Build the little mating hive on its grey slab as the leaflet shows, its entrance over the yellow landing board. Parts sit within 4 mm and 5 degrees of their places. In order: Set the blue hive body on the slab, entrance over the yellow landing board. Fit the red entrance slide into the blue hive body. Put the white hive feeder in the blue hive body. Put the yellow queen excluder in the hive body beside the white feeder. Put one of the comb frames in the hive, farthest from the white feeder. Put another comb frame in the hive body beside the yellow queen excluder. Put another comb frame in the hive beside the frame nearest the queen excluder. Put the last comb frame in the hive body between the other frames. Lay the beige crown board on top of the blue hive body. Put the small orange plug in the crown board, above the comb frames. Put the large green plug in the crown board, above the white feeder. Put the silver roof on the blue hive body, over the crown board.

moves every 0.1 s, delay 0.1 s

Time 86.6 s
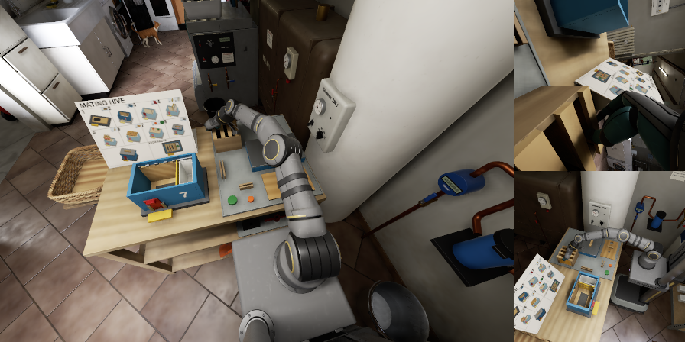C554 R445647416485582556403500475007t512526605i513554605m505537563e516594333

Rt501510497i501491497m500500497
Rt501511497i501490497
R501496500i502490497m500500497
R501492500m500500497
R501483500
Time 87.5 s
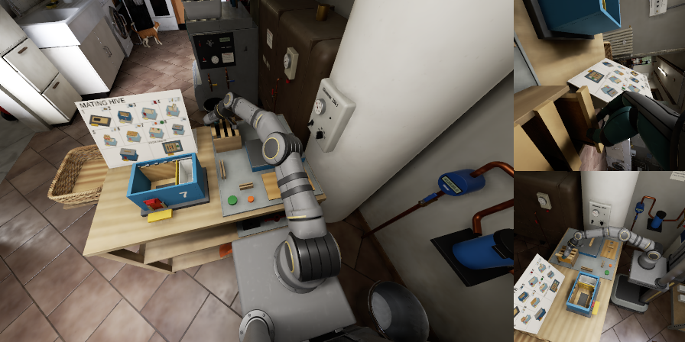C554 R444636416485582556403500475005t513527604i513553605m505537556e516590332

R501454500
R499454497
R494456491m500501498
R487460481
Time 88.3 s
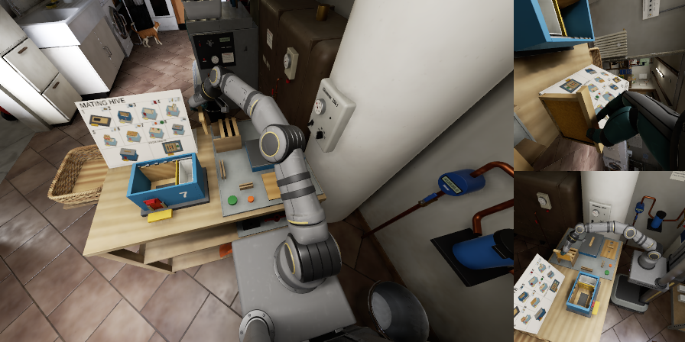C554 R436612404486582556403500475006t513527604i513553605m505538553e514575324

R461493443
R460495441
R459496440
R459496440
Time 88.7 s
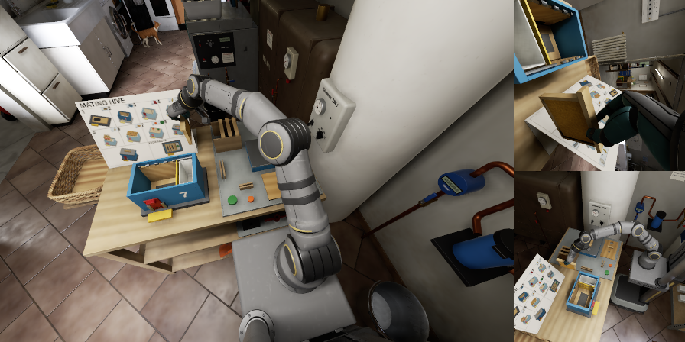C554 R423610385486582556403500475006t513527604i513553605m505538553e512565314

R459497440
R459497441
R459497441t502510497i501490497
R459497441
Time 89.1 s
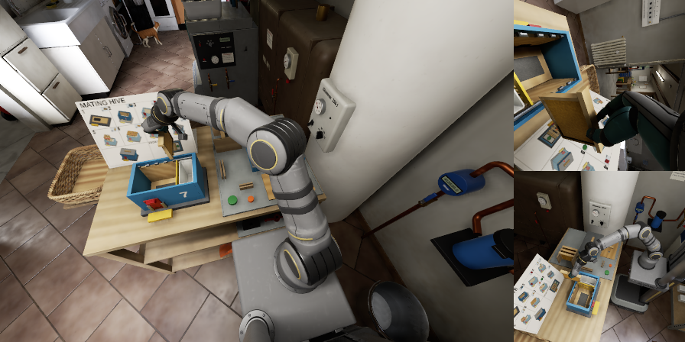C554 R409609365486582556403500475006t513527604i513553605m505538553e506560305

R460498441
R463500445
R468503453
R475505465
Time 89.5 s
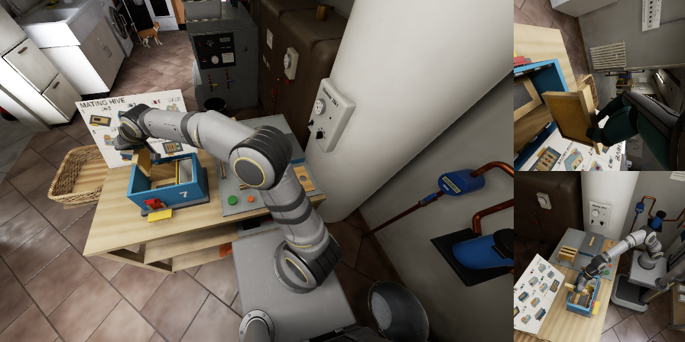C554 R397609346486582556403500475006t514527604i513553605m505538553e499560298

R484507477
R492506487
R497504494
hold
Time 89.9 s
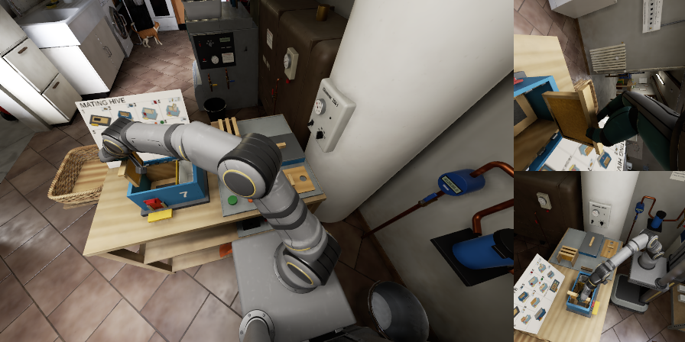C554 R392611340485582556403500475006t514527604i513553605m505538553e497560295

hold
hold
hold
R502502502500499500500
R503506503500498499500
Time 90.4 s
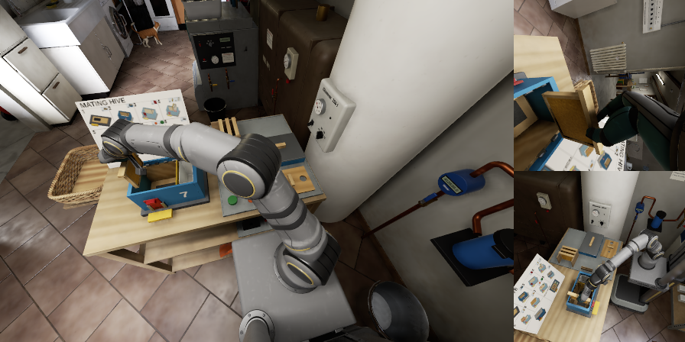C554 R392612340485582556403500475006t514527604i513553605m505538553e497560295

R504513504
R504520503499498499500
R503529502
R502536501
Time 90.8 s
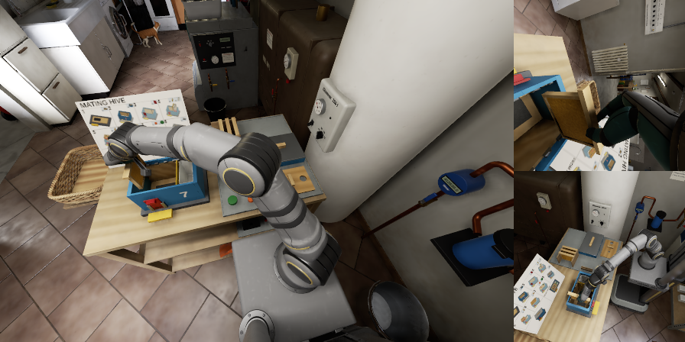C554 R393618341485582555404501472006t514527604i513553605m505538553e496561297

R501541501
R501542501
R501538500
R501531500
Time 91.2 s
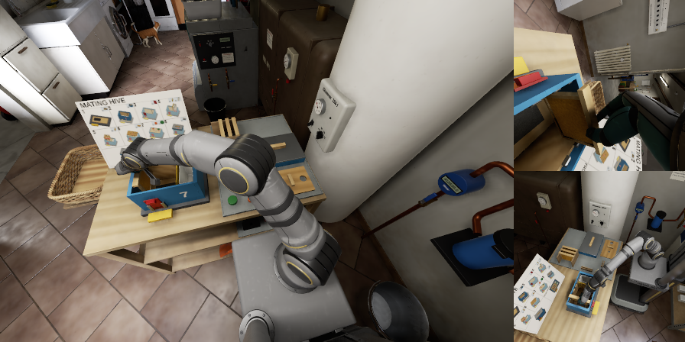C554 R393632341485582555404501472006t514527604i513553605m505538553e494564298

R501522500t500510497
R501515500
R501508501
hold
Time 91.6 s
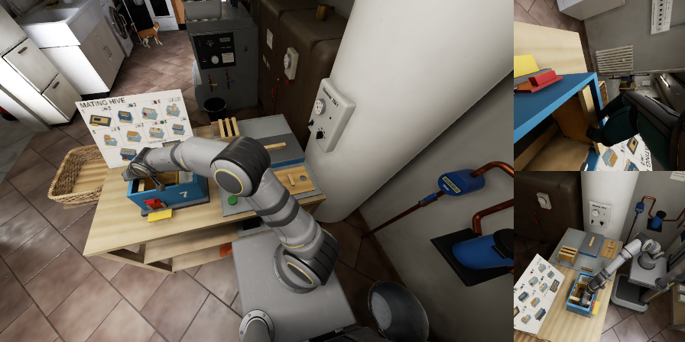C554 R393638341485582555404501472006t513527604i513553605m505538553e492566299

hold
R501499500
R501499500
hold
Rt500505499i501495499
Rt501500500i500499500
Rt500499500i500501500
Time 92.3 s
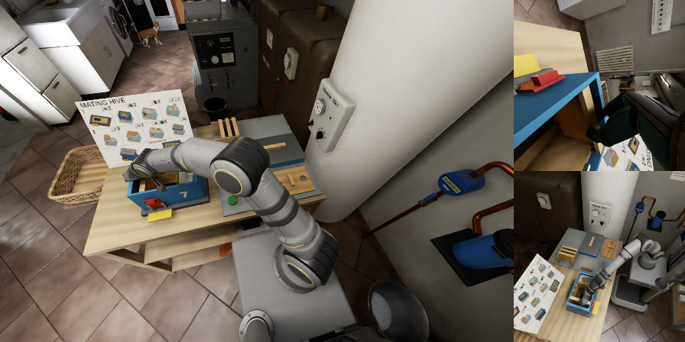C554 R393638341485582555404501472007t513526605i513554605m505538553e492566299

Rt500498500i500501500
Ri500502500
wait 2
Rt500498500m500499504
R501496501m500498506
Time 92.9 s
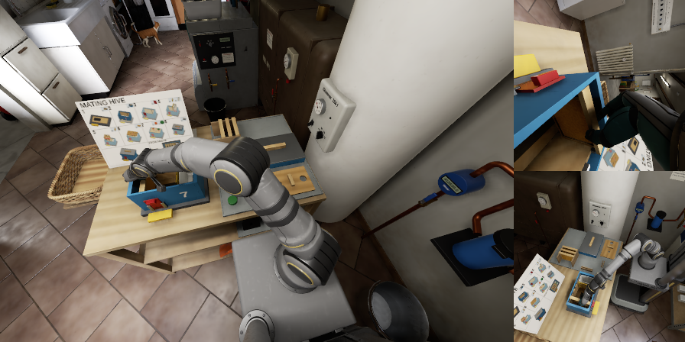C554 R393638341485582555404501472010t513524605i513556606m505537554e492566299

R501490500m500499506
R503485501m500500505
R508483502500501500500m500501504
R517486503m500500502
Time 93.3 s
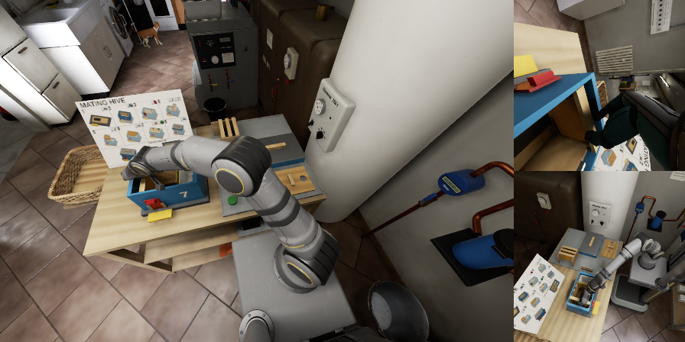C554 R394635341485582555404501472011t513523605i513556606m505536561e493565299

R527492505501502501500m500500502
R529502505
R523512505
R512519502
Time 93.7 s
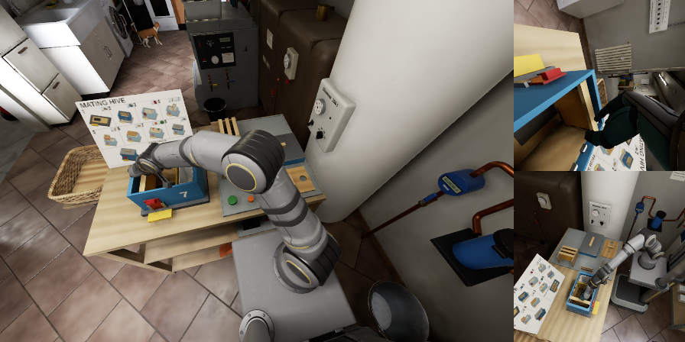C554 R402634342485582556403500474011t513523605i513556606m505536562e499560298

R502520500
R495517498
R489510497
R487506497
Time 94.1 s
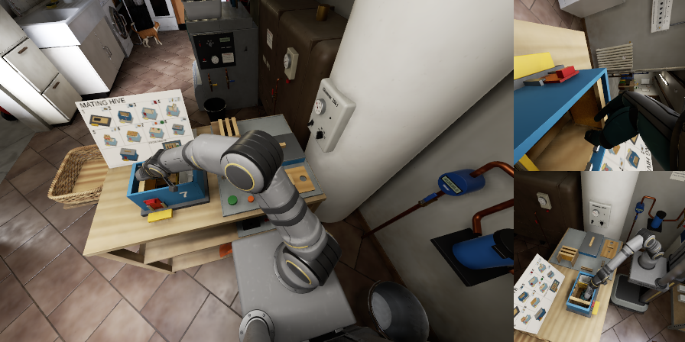C554 R401640342485582556403501474011t513523605i513556606m505536562e496562298

R488502497
R492500498
R496499500
hold
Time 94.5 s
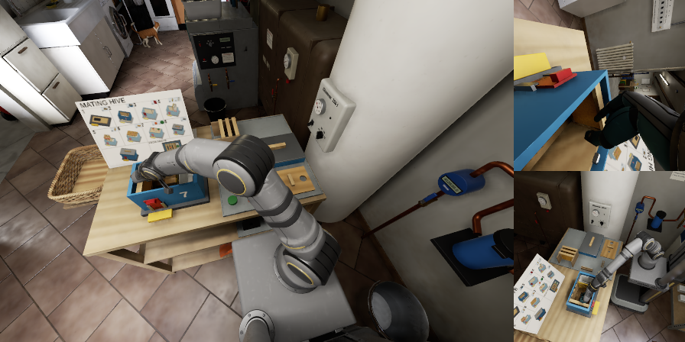C554 R398640341486582556403501474011t513523605i513555605m505536562e494564298

hold
Ri499501500
hold
R501499501i499502500
R503494501
R505487502
R506476504i500501500
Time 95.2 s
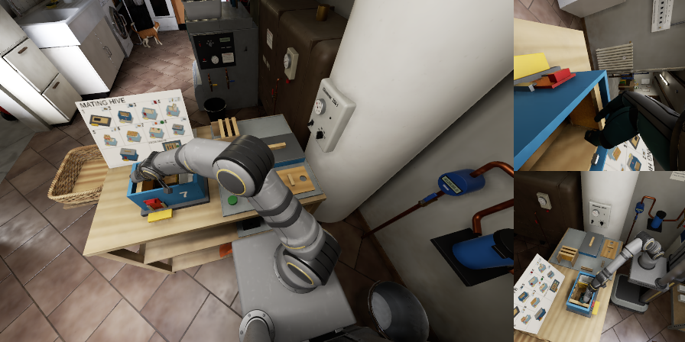C554 R398639341485582556403501474011t513523605i512556605m505536562e494563298

R509469509
R517470521
R526476535i500499500
R535487547
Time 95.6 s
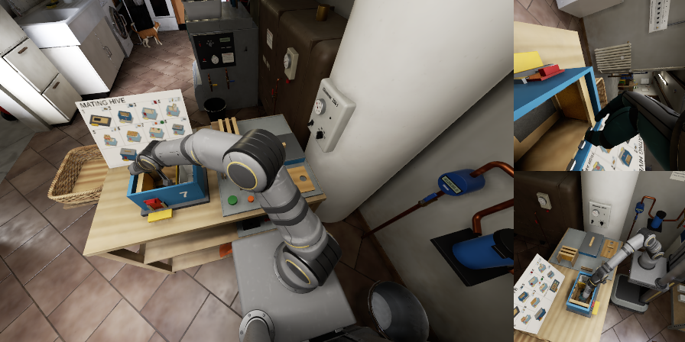C554 R402630347486582556403501474011t513523605i513556605m505536562e500561301

R540495554e529503528
R542502557
R543505558
R543507558
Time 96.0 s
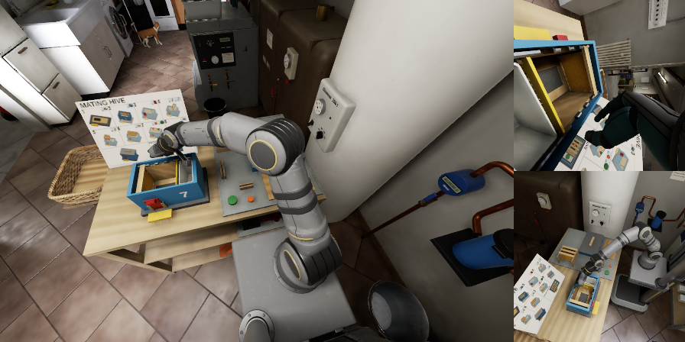C554 R415630365486582556403501474011t513523605i513556605m505536562e510562310

R543507558
R543508558500501500500
R543508558
R543508558
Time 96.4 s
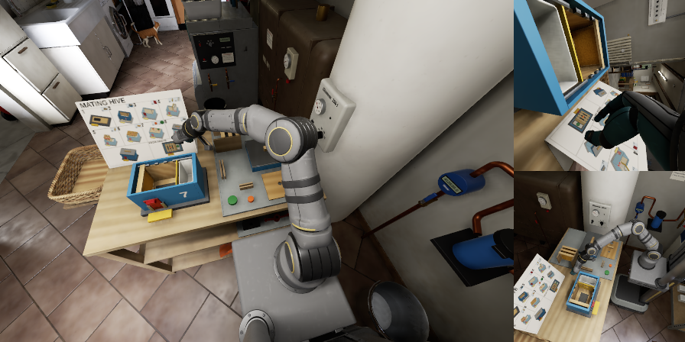C554 R430633386486582556403501475011t513523605i513556605m505536562e518569320

R543508558
R543508557
R542507556
R540507554
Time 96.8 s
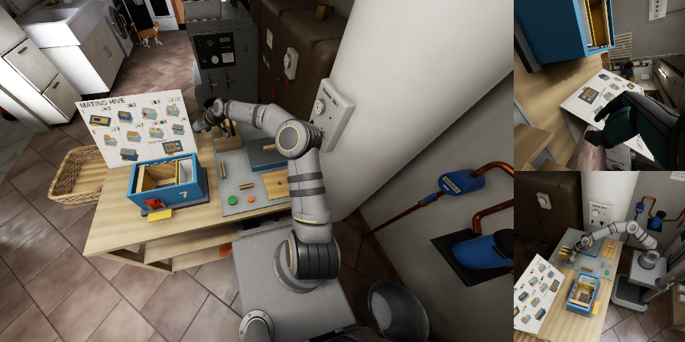C554 R442635403486582556403501475011t513523605i513556605m505536562e524579328

R537506550
R529505538
R521504526
R511502514
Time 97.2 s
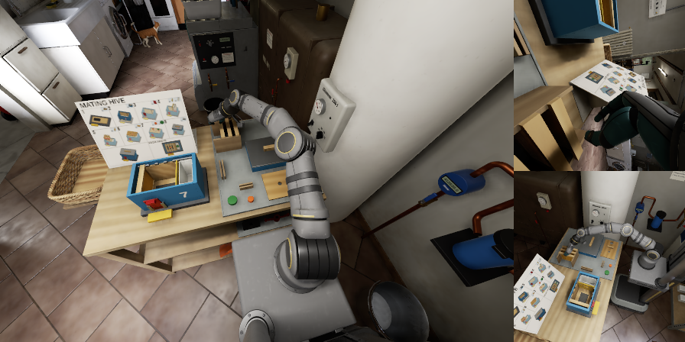C554 R452637417486582555403500474011t513523605i513556605m505536562e523589333

R505500507
hold
hold
hold
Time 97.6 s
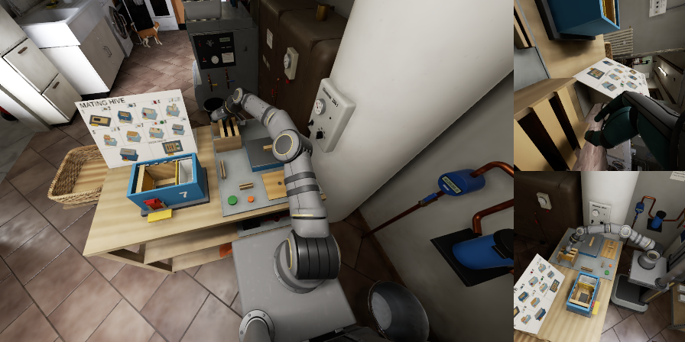C554 R453637419486582556403501475011t513523605i513556605m505536562e523591333

hold
hold
hold
R500499500
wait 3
R500503500t500498500i500502500
R500508499
R500516499500500501500
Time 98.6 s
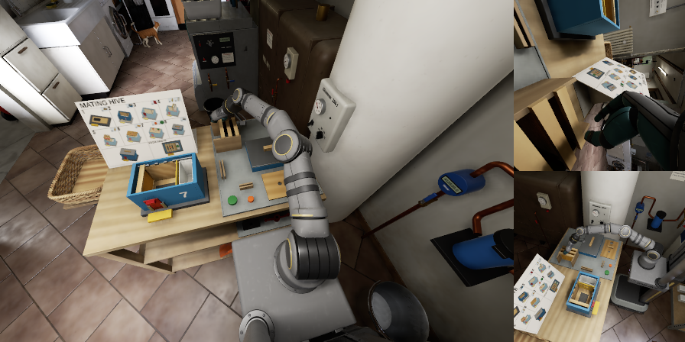C554 R453638419486582556403501475013t513522605i513557605m505536562e522591334

R501521499
R501522499
R501518500
R500513499
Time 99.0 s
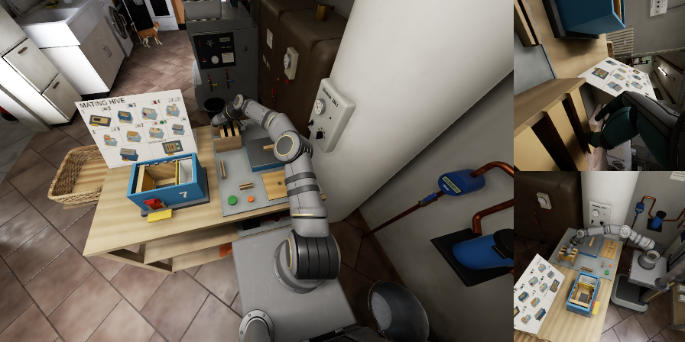C554 R453645418485582556403500475014t513521605i513557605m505536562e524593334

R499509499
R499505499
hold
hold
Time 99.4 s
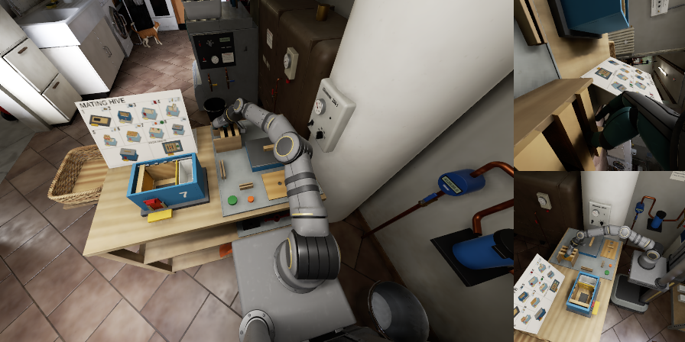C554 R453647418485582556403500475014t513521605i513557605m505536562e524594335

R501500500
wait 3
Rt500504500i500498500
Rt500506500i500495500
hold
Rt500505500i500495500
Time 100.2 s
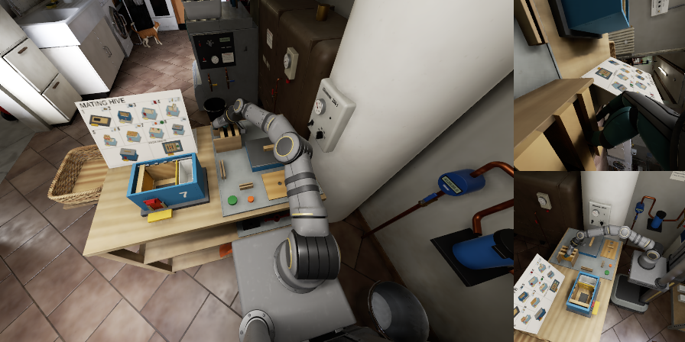C554 R453647418485582556403500475009t513524605i513555605m505536562e524594335

Rt500501500i500499500
Rt500505499i501495499m500500499
Rt501509497i502491497m500500497
Rt501511496i502489496
R500498500m500500497
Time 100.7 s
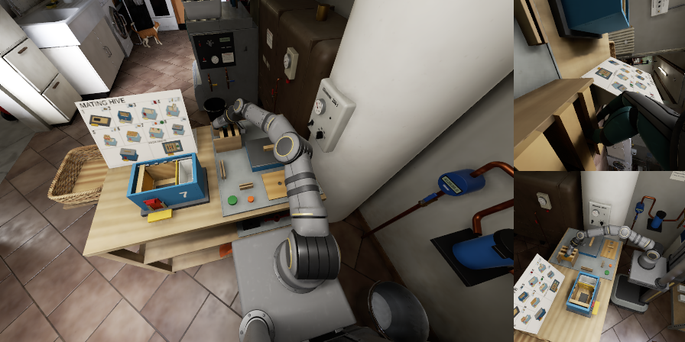C554 R453647418485582556403500475006t513526605i513553605m506537561e524594335

R500494500t500511497i501489497m500500497
R500488500t501511497
R501477500m500500497
R501468500
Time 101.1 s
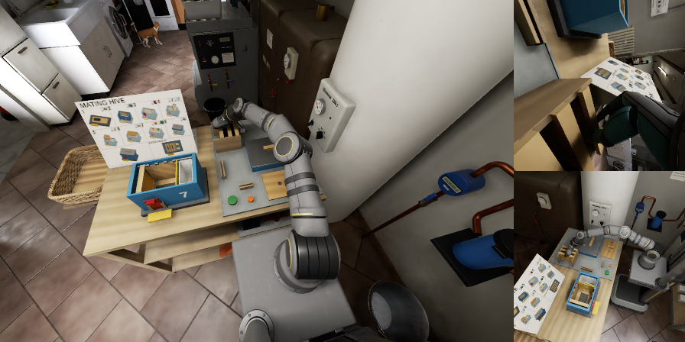C554 R453645418485582556403500475005t513527604i513552605m506537557e523593334

R501459500
R500455499m500500498
R500454499
R499454498
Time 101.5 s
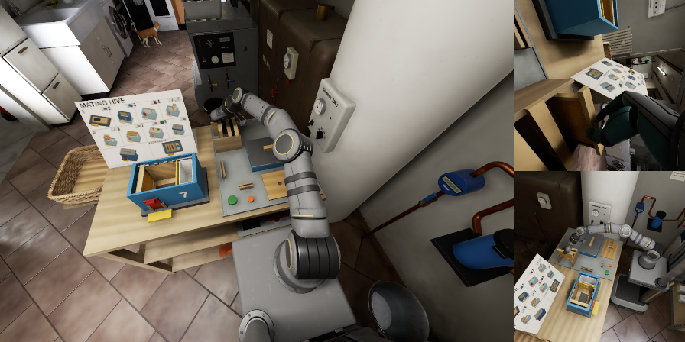C554 R453632418485582556403500475005t513527604i513552605m506537555e522588332

R497455493m500501498
R492457485
R485462472
R478469460
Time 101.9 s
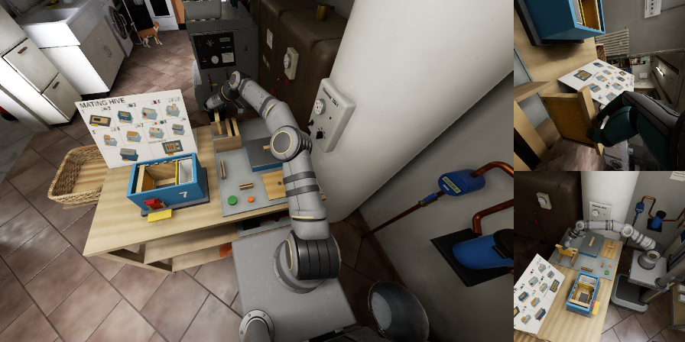C554 R451618415485582556403500475006t513527604i513552605m506538553e521582329

R473478450
R470485443
R468491439
R466495437
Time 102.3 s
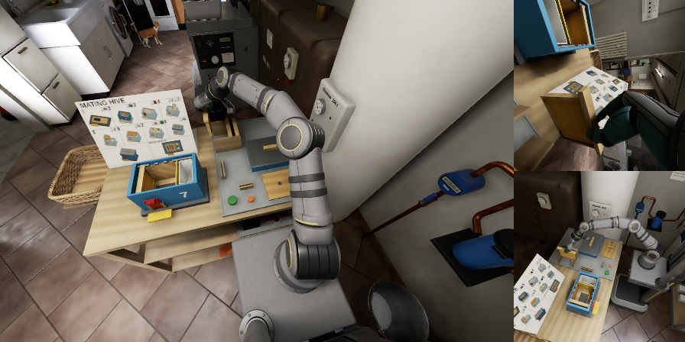C554 R442611399485581556403500475006t513527604i513552605m506538553e524568320

R465496435499499500500
R464497435
R465496435
R465497436
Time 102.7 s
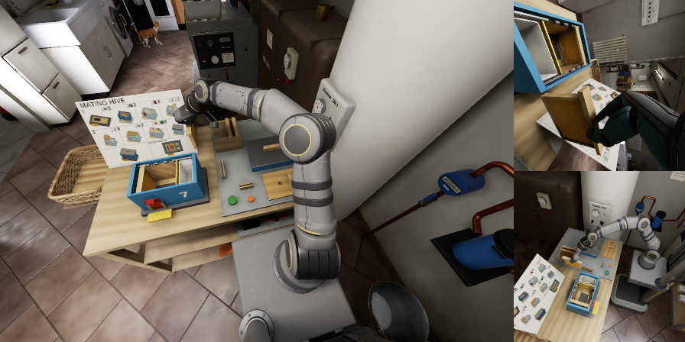C554 R431610378485582556403500475006t513527604i513552605m506538553e522559310

R466497436
R467499438
R470501445
R475504454
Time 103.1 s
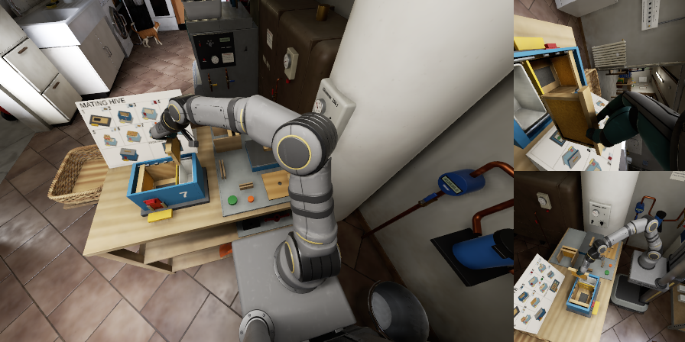C554 R420609357485582556403500474006t513527604i513552605m506538553e517554300

R483506468
R490508480
R495505491
hold
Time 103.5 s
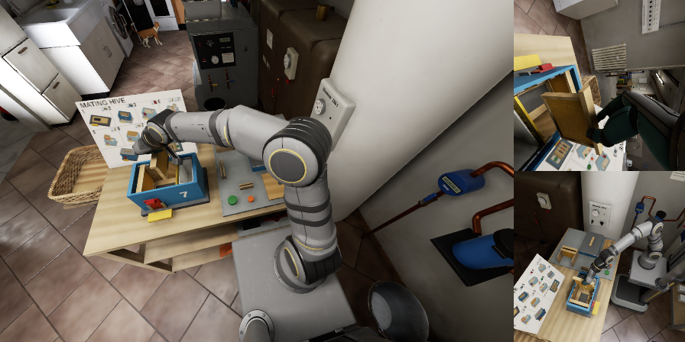C554 R414611346485582556403500474006t513527604i513552605m506538553e514553296

hold
hold
hold
hold
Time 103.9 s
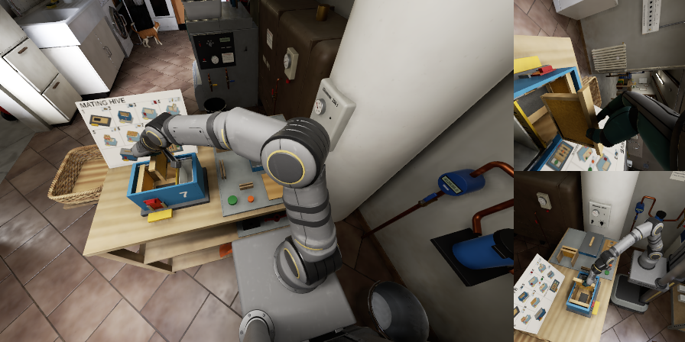C554 R413612345485582555403500474006t513527604i513552605m506538553e514553296

hold
R502500501
hold
hold
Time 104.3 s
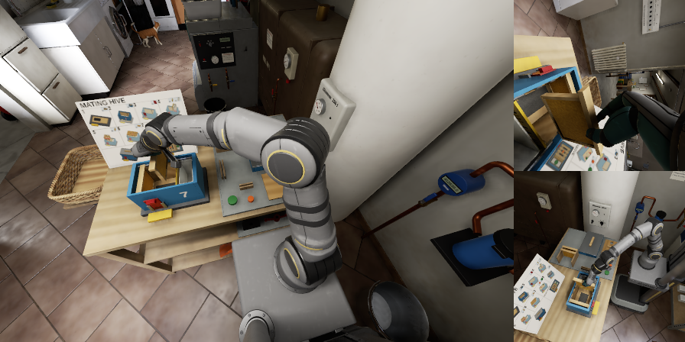C554 R413612346485582555403500474006t513527604i513552605m506538553e514553296

hold
R502503501500499501500
R503507502499499501500
R503514502
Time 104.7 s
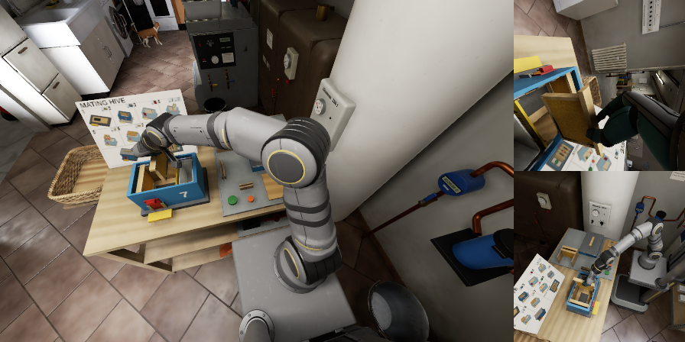C554 R414612346485582555404500474006t513527604i513552605m506538553e514553297

R503520502498499501500
R502528501
R501535501
R501540501
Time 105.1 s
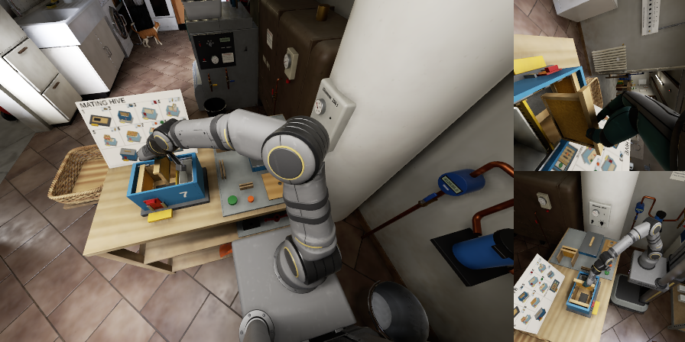C554 R414619346483583554404498473006t513527604i513552605m506538553e514554300

R501541500
R501537500
R501531500
R501525500
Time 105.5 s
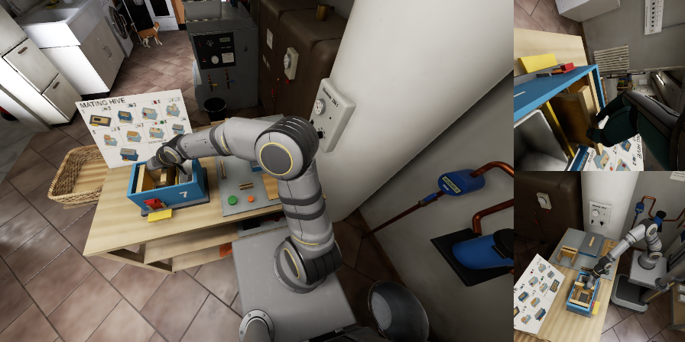C554 R414633346483583554404498473006t513527604i513552605m506538553e510557303

R501520500
R501515500
R501511500
R501507500
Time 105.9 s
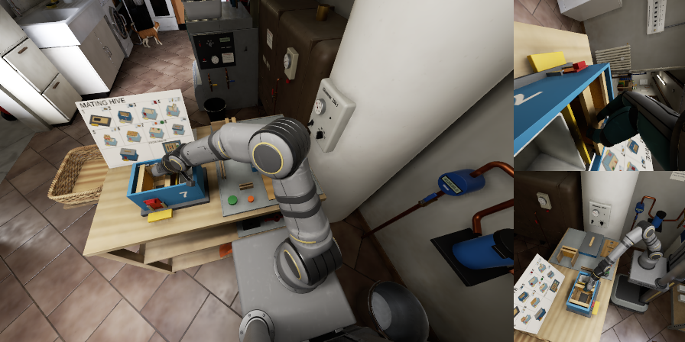C554 R414639346483583554404498473006t513527604i513552605m506538553e508559304

hold
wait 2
Rt500508498i501491497
Rt500503499i500497499
Rt500499500i500501500
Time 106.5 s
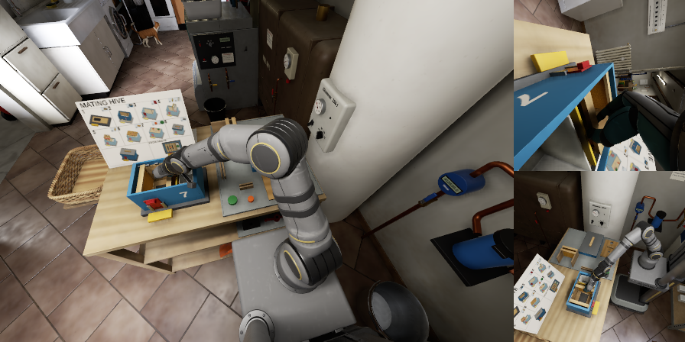C554 R414641346483583554404498473007t513526604i513553605m506538553e508559305

Rt500499500i500501500
Rt500498500i500502500
Rt500498500i500502500
hold
Rt500498500
R501498501
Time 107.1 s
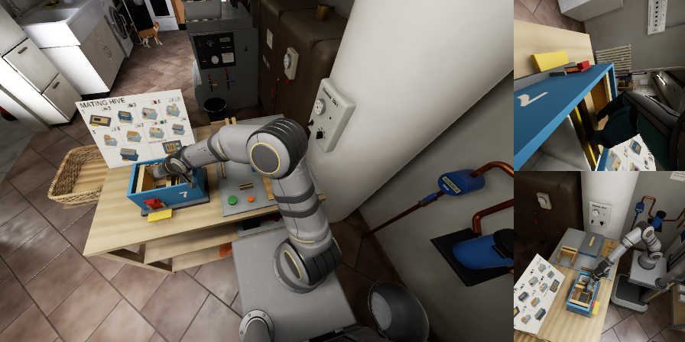C554 R414641346483583554404498473010t513524604i513556606m506538553e508559305

R501493501t501497500
R501486501
R502476502
R504469505t499500500m500499503
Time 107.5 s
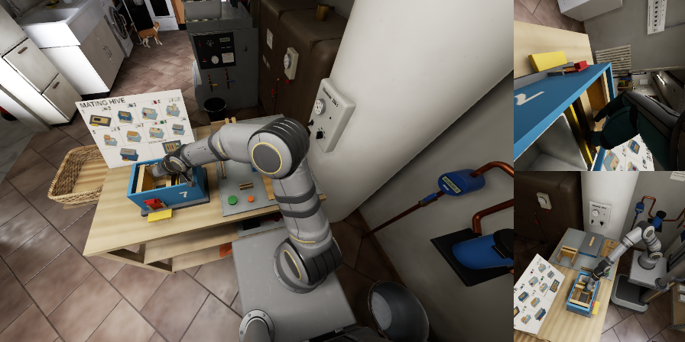C554 R414637346483583554404498473012t514522604i513556606m506538553e509558304

R511469517t499501500m500500505
R520474529m500500505
R529484543501501500500m500500503
R534493551
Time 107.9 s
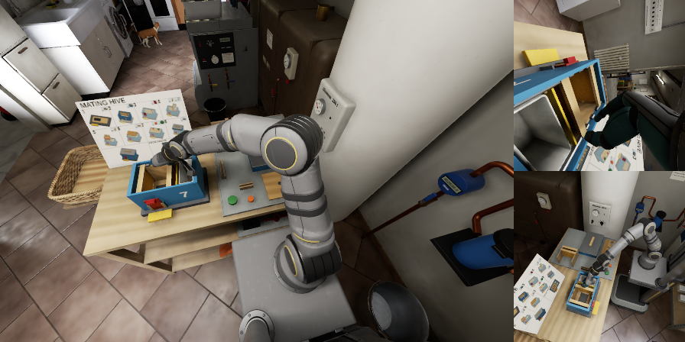C554 R419629354483583554404498473011t513523604i513556606m506537558e516557307

R537501556m500500502
R538506558
R538508558
R538508558m499500502
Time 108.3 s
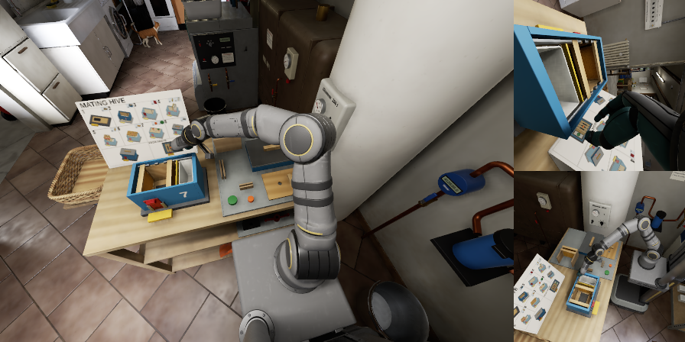C554 R431630372484582554404499473011t513523604i513556606m506537559e525563316

R538508557
R538508557
R538508557501501500500m500500502
R538509557
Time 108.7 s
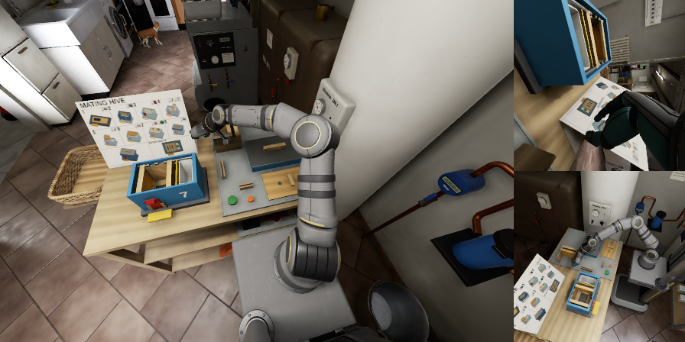C554 R443632391484582555404499473011t513523604i513556606m505537561e532573325

R538509557501501499500
R538509557
R535508553
R532507548
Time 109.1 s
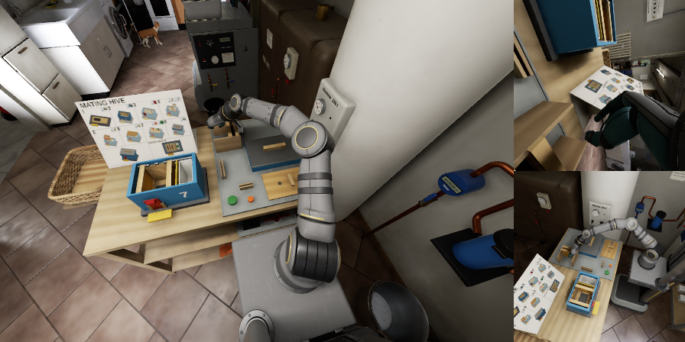C554 R455635410485582555403499474011t513523604i513556606m505537562e533585331

R524505537
R517504526
R510502514
hold
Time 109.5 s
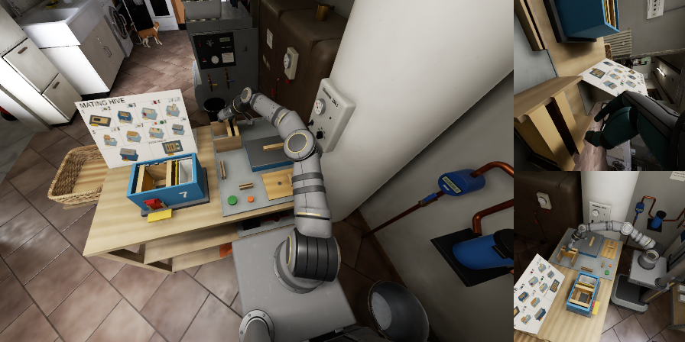C554 R461637420485582555403499474011t513523604i513556606m505537562e529593334

hold
hold
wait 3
R499499499
hold
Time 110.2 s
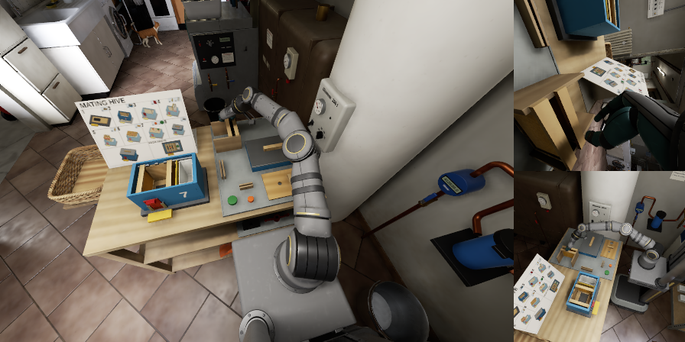C554 R461637421485582555403500474011t513523604i513556606m505537562e529593335

hold
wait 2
R501503500t500498500i500501500
R501508500
R501516500500501500500
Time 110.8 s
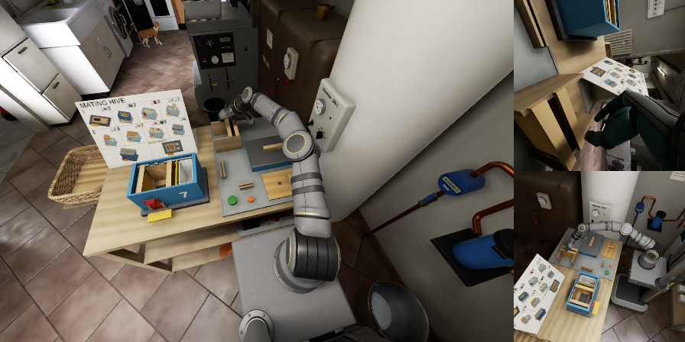C554 R461638420485582555403500474012t513522604i513557606m505537562e530593335

R501521500
R501521500
R501518500
R500513500
